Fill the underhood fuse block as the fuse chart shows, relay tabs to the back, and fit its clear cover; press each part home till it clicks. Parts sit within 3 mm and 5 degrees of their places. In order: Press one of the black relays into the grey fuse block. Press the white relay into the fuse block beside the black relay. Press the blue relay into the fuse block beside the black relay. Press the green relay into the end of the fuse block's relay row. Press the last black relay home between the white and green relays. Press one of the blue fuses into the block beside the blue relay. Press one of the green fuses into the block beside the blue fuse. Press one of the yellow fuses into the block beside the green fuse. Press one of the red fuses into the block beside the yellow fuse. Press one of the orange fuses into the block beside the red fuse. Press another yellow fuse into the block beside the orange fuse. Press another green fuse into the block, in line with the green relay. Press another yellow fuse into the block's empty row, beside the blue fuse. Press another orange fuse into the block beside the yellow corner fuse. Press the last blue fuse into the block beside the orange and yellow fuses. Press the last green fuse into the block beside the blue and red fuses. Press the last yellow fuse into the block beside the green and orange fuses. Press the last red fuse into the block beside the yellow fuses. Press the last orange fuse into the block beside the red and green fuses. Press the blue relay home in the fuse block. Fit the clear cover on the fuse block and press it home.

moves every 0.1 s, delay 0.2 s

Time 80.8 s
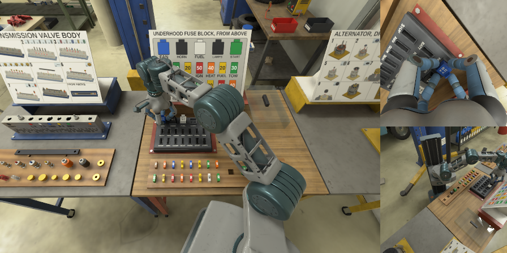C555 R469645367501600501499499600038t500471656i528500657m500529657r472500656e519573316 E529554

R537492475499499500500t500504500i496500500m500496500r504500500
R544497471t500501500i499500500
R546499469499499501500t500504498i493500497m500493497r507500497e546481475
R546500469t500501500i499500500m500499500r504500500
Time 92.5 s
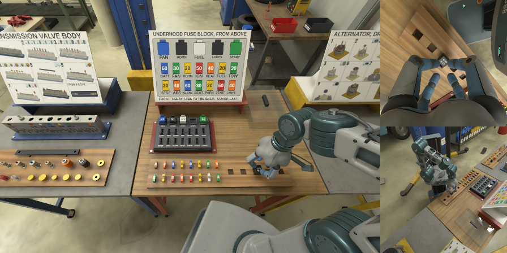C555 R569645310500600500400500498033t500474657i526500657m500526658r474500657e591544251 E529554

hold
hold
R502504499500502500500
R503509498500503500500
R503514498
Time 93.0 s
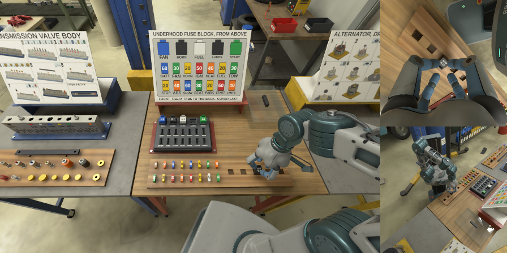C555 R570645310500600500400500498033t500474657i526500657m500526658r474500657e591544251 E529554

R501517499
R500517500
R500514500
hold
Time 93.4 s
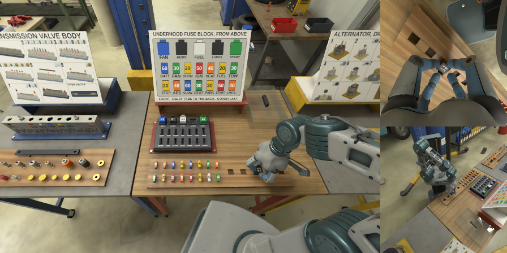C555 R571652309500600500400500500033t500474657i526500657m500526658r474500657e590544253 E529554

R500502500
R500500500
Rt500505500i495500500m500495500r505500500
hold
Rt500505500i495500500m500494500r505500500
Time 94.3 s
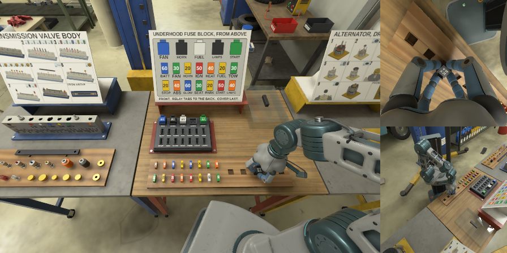C555 R571654309500600500400500500025t500479658i522500658m500523658r477500658e590544256 E529554

R500489500m500485493
R500479501i487500494
R498468502
R495462505t500509496i486500493m500484492r516500492
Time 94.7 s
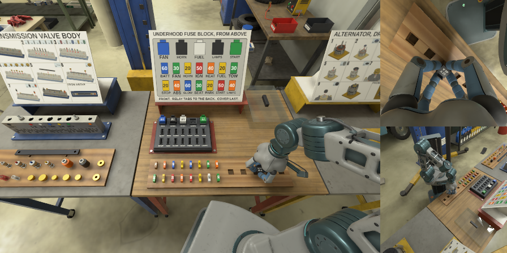C555 R571652309500600500400500500023t500480656i520500656m500522657r478500657e590544254 E529554

R489462509500499500500t500510495i483500492m500482491r518500491
R484466515t500511494i481500490m500480489r520500489
R479472519499498500500t500512494i480500490m500479489r521500489
R474479523
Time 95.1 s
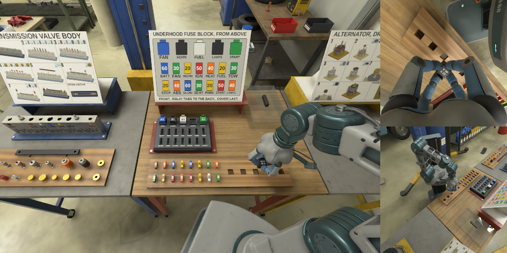C555 R568638311500600501400500500023t500480656i520500656m500522657r479500657e592544249 E529554

R470484527
R466489530t500509496i484500492m500482491r518500491
R463493533t500507497i487500494m500485493r514500493
R460496536t500509496i485500493m500483492r517500492
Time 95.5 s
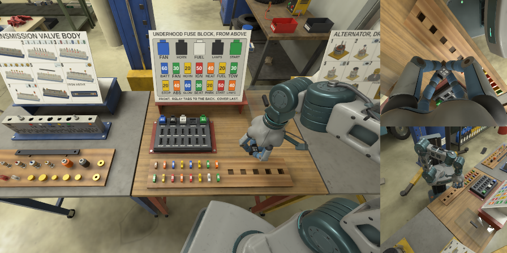C555 R558628320500600500400500498022t500480656i520500656m500521657r479500657e588544258 E529554

R459498537t500510495i483500491m500481490r519500490e474509541
R459500537t500512495i480500490m500479489r521500489
R460501536
R459502538
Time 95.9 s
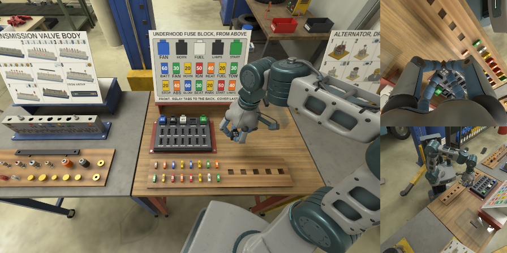C555 R542625335500600499400500498023t500480656i520500656m500522657r479500657e578546275 E529554

R459504537t500512494
R460506535
R461509535
R464513532
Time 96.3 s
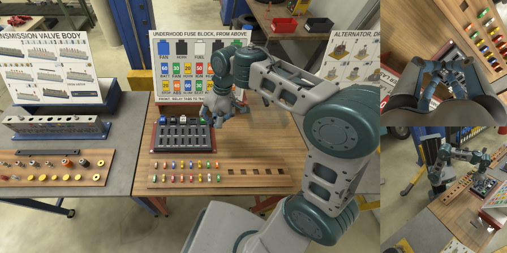C555 R525626350500600499400500498022t500480656i520500656m500522657r479500657e565551292 E529554

R470517527
R477520521
R484523515
R491520509
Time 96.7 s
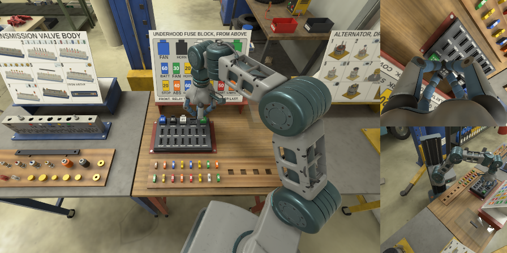C555 R509632363500600499400500498022t500480656i520500656m500522657r479500657e551558306 E529554

R496513503
R499506501
Rt500507497i487500494m500485493r515500493
hold
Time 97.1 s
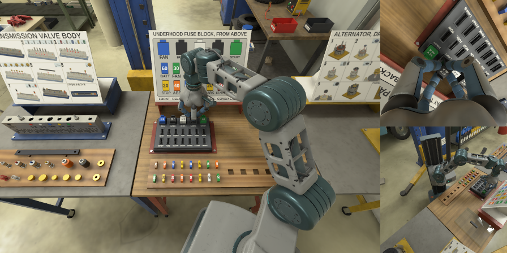C555 R504640368500600499400500498022t500480656i520500656m500522657r479500657e546562311 E529554

R501500499
hold
R500501500
R500506500500499500500
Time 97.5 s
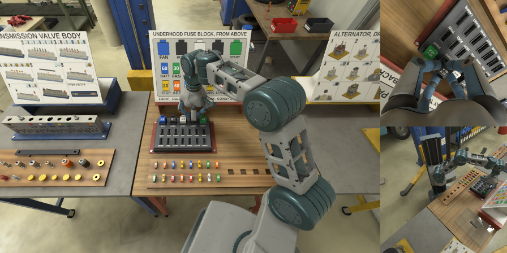C555 R505640368500600500400500498023t500480656i520500657m500522657r479500657e546563311 E529554

R501511499500499501500
R501513499
R501513500
R500512500e500506502
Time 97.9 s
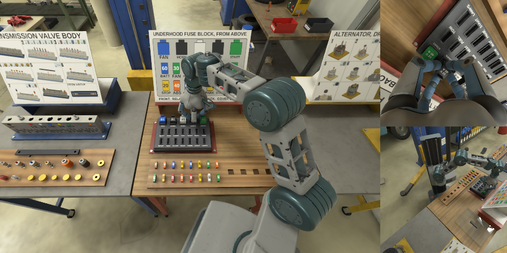C555 R505643368499600500400499497023t500480656i520500657m500522657r479500657e547563311 E529554

R500512500t500508496i486500493m500484492r516500492e501507501
R500514500t500510495i483500491m500482491r518500491
R500516500t500511494i481500490m500480489r520500489
R500515500t500512494i480500489m500479489r521500489
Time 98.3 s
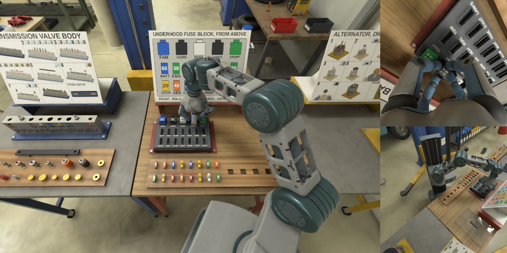C555 R505647368499600500400499497022t500480656i520500656m500521657r479500657e547565312 E529554

R501515500
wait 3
R500509500t500506497i490500495m500489495r511500495
R500504500t500501500i500500501m500501500r500500499
R500502500t500498500i502500500m500502500r498500500
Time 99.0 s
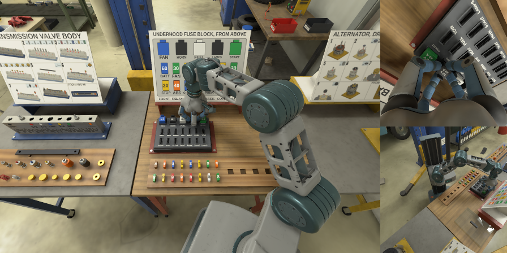C554 R505648369499600501400499497021t500481655i520500656m500521656r479500656e547565312 E529554

R500500499t500496500i504500500m500504500r496500500
R500494496t500491501i508500500m500509501r493500501
R500486493500500499500t500488502i509500500m500511501r492500500
R500479493t500487503i506500501m500512502r495500501
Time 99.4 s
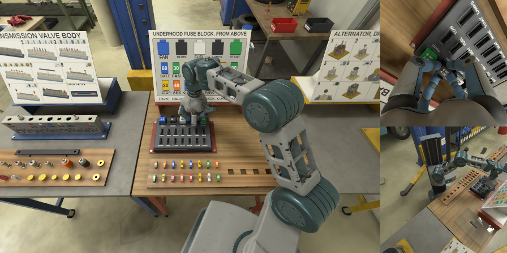C555 R505647368499600500400499497023t500480655i523500656m500522656r476500657e547565311 E529554

R500480497i503500501m500506501
R500488500t500499500m500501500
Rt500503500i501500500m500499500
Rt500503500m500498500
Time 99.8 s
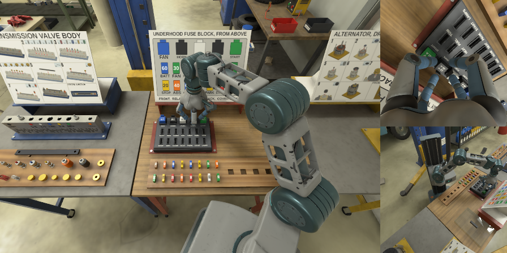C555 R505640366500600500400500497048t500466658i531500657m500533657r469500658e548562309 E529554

Rt500505500i495500500m500495500r506500500
Rt500505500i495500500m500495500
Rt500505500m500495500r506500500
Rt500505500i495500500m500495500r506500500
